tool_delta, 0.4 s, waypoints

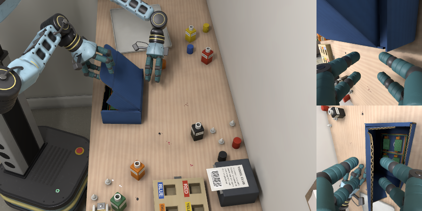R -177 880 898, 60 80 0, -80 60 1, 32, tips 19 -24 131, 19 24 131, -19 23 131, -19 -24 131. L -20 1023 997, -11 67 -74, 9 74 66, 28, tips 19 22 131, 19 -22 131, -19 -22 131, -19 22 131. Base. Camera 1903, 0 77 64, 100 0 0

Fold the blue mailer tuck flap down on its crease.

R500496499499500500501i500499500m500500500r500500500 L500500500500500500501t500499500i500500500m500500500r500499500 B500500500
